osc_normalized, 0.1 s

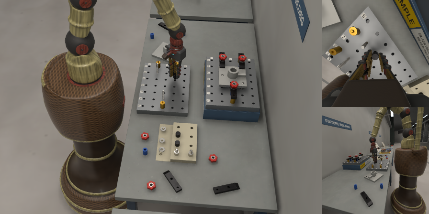R 454 171 78, -1 0 -100, 79 -61 0, 22. Base. Camera 494 -1280 1427, -5 67 -74, 100 8 0

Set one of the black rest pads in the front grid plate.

[-0.001, -0.001, -0.021, 0.000, 0.000, 0.000, 0.80, 0.000, 0.000, 0.000]
